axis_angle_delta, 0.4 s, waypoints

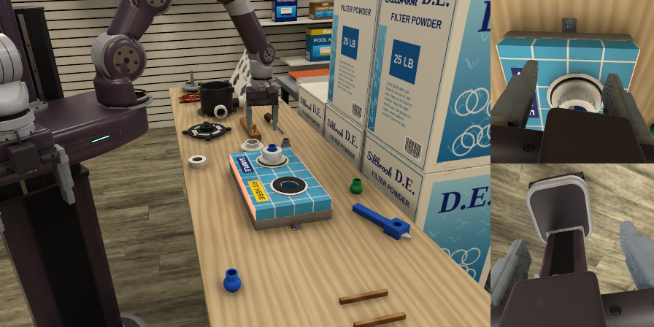R 326 -126 1081, 0 0 -100, 0 -100 0, 94. L 139 590 963, 1 -1 -100, 66 75 0, 68. Base. Camera 926 -247 1399, -65 62 -44, 70 71 -3

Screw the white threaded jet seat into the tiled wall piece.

right position: 0.0 0.0 0.0; rotation: -0.56 -0.83 0.07 0.1
left position: -10.7 6.2 -7.3; rotation: 0.00 0.02 1.00 19.3
base: 0.0 0.0 0.0
